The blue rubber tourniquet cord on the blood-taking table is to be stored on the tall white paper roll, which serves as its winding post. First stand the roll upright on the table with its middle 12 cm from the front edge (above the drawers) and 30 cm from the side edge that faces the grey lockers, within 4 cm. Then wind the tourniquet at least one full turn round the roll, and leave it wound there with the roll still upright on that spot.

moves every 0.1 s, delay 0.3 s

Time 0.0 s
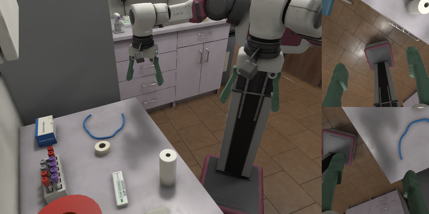C535 R485599429500600500405500530100e481563488 L552579366500600500405500530100e603541394

hold
R502501496497500501500
R505503489494499502500
R508505482490498503500
R511507475485498504500
R513509469483497504500
R515509466483497505497
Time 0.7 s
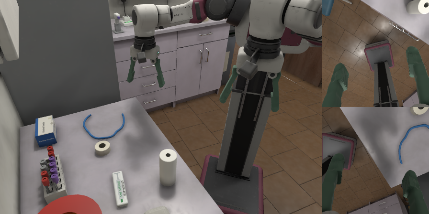C535 R487600425498600494404500529100e481565488 L552579366500600500405500530100e603541394

R517510462483498505500
R519511458483498505500
R520512456484498505500
R521513455486498504495
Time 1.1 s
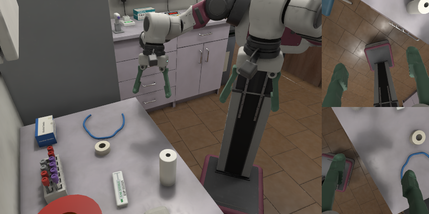C535 R493603412493595469403501525097e487581483 L552579366500600500405500530100e603541394

R522513456489498504500
R521513458491499504497
R517511465493499503500
R512508473495499502500
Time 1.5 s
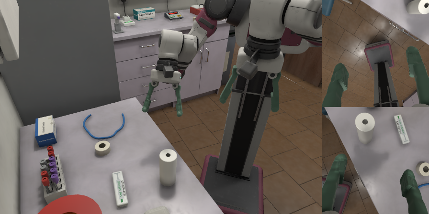C535 R502609392490585448402501521092e512606464 L552579365500600500405500530100e603541394

R507504484
R502501494498500501500
hold
R500500501500500500500
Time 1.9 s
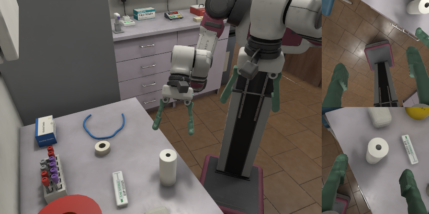C535 R509613378488579441402500520090e533611453 L553579365500600500405500530100e603541394

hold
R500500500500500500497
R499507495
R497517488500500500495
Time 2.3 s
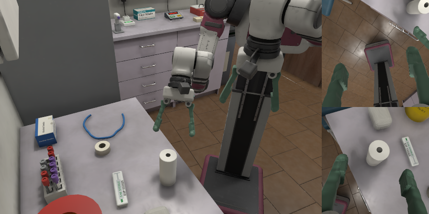C535 R510613378488579440402500520090e534611452 L552579366500600500405500530100e603541394

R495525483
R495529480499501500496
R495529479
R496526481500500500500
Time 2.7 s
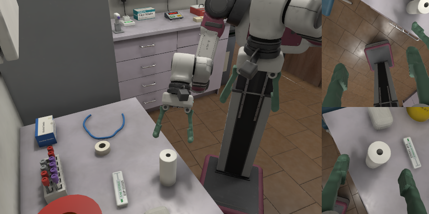C535 R509618374488579440402500520085e535612452 L552579366500600500405500530100e603541394

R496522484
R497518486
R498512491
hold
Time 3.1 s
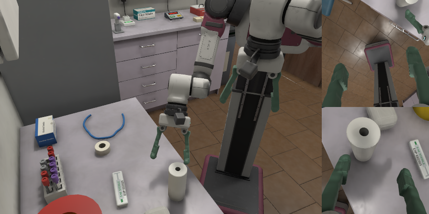C535 R507631366488579440402500520082e536611450 L552579365500600500405500530100e603541394

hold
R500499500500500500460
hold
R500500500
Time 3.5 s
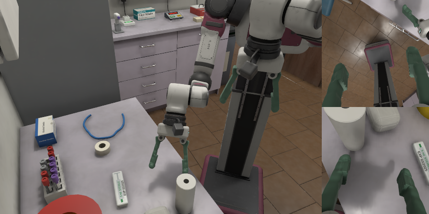C535 R506635362488579440402500520082e537610448 L552579365500600500405500530100e603541394

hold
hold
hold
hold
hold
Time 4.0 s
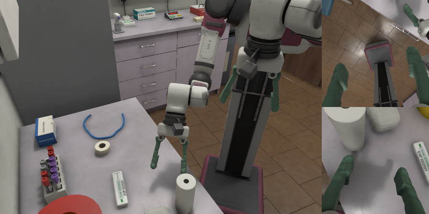C535 R506635362488579440402500520067e536610448 L552579365500600500405500530100e603541394

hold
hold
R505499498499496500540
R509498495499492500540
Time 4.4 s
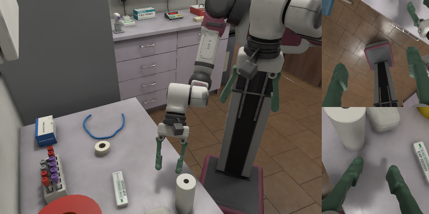C535 R506635362488579440402500520042e536610448 L552579366500600500405500530100e603541394

R514497492500489500540
R517496490500486500540
R518496488500486500538
R516498486500487500500
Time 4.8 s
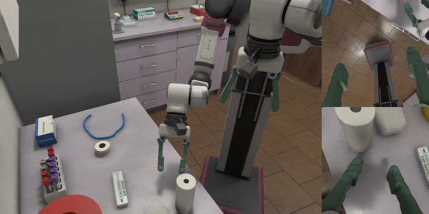C535 R509634360494579439400500510050e536610447 L552579366500600500405500530100e603541394

R512499481500491500500
R507501477500495500500
R504502475
R503503476500500500494
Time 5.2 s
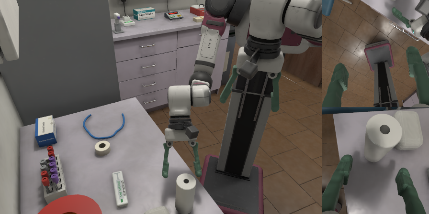C535 R516633355505579438400500492081e536608444 L552579366500600500405500530100e603541394

R502502478
R501501481
R501500490
hold
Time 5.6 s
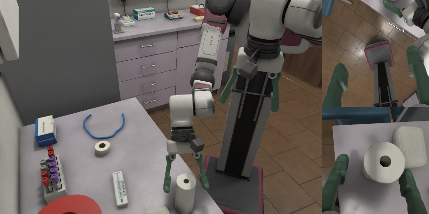C535 R518634344506579439401500490088e536601435 L552579365500600500405500530100e603541394

R500500501
R500500500500500500460
R500500500
hold
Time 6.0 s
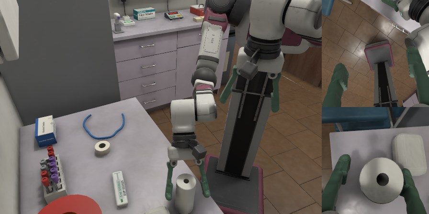C535 R518634340506579439401500490082e537598431 L552579365500600500405500530100e603541394

hold
hold
hold
hold
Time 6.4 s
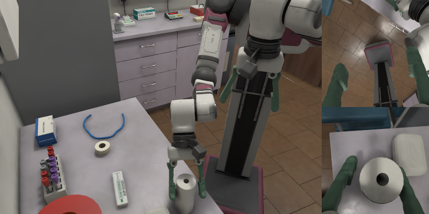C535 R518635340506579439401500490057e537598431 L552579365500600500405500530100e603541394

hold
hold
hold
R498487503500501500500
